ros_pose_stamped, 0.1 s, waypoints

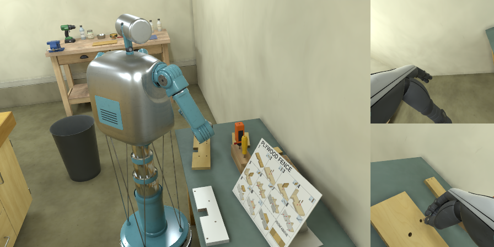R 310 -229 63, 0 0 -100, 71 -71 0, 0, tips 15 39 125, 24 54 126, 7 51 125. L 444 218 293, 0 0 -100, -100 0 0, 96, tips 15 12 123, 21 -106 124, 4 -106 125. Base. Camera -1029 -1204 1055, 67 57 -47, 61 -79 -8
right_pose: {position: {x: 0.3105, y: -0.2293, z: 0.0630}, orientation: {x: 0.924, y: 0.382, z: 0.001, w: 0.002}}
right_gripper: {position: 0.0000}
right_thumb: {thumb_x: 0.0151, thumb_y: 0.0392, thumb_z: 0.1247}
right_index: {index_x: 0.0238, index_y: 0.0538, index_z: 0.1256}
right_middle: {middle_x: 0.0066, middle_y: 0.0510, middle_z: 0.1252}
left_pose: {position: {x: 0.4436, y: 0.2180, z: 0.2933}, orientation: {x: 0.707, y: -0.707, z: 0.000, w: 0.000}}
left_gripper: {position: 0.0960}
left_thumb: {thumb_x: 0.0152, thumb_y: 0.0120, thumb_z: 0.1231}
left_index: {index_x: 0.0212, index_y: -0.1057, index_z: 0.1242}
left_middle: {middle_x: 0.0041, middle_y: -0.1062, middle_z: 0.1253}
base: {forward: 0.0000, left: 0.0000, turn_left: 0.000}

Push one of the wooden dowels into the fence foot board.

right_pose: {position: {x: 0.3106, y: -0.2294, z: 0.0575}, orientation: {x: 0.927, y: 0.375, z: -0.002, w: -0.002}}
right_thumb: {thumb_x: 0.0150, thumb_y: 0.0437, thumb_z: 0.1236}
right_index: {index_x: 0.0230, index_y: 0.0510, index_z: 0.1246}
right_middle: {middle_x: 0.0065, middle_y: 0.0494, middle_z: 0.1244}
left_pose: {position: {x: 0.4436, y: 0.2180, z: 0.2932}, orientation: {x: 0.707, y: -0.707, z: 0.000, w: 0.000}}
base: {forward: -0.0002, left: -0.0001, turn_left: 0.000}
